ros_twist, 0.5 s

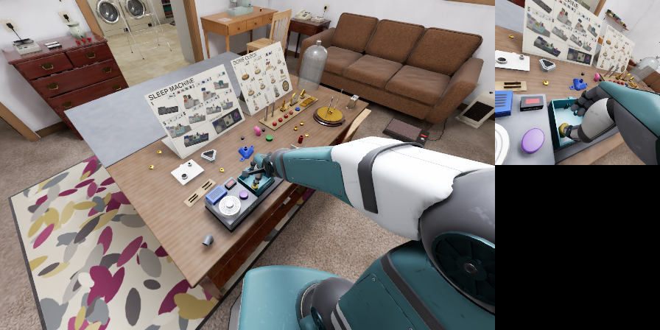R 427 204 102, -5 21 -98, 99 16 -2, 30, tips 15 24 124, 24 69 125, 6 69 125. Base. Head 7 50. Camera 17 182 653, 64 8 -76, 12 -99 0

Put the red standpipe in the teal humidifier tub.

twist: {linear: {x: 0.120, y: -0.033, z: 0.021}, angular: {x: 0.00, y: 0.00, z: -0.16}}
gripper: {position: 0.033}
thumb: {thumb_x: -0.002, thumb_y: -0.003, thumb_z: 0.000}
index: {index_x: 0.000, index_y: 0.002, index_z: 0.000}
middle: {middle_x: 0.000, middle_y: 0.000, middle_z: 0.000}
cmd_vel: {linear: {x: 0.000, y: 0.000}, angular: {z: 0.000}}
head: {pan: 0.00, tilt: 0.00}
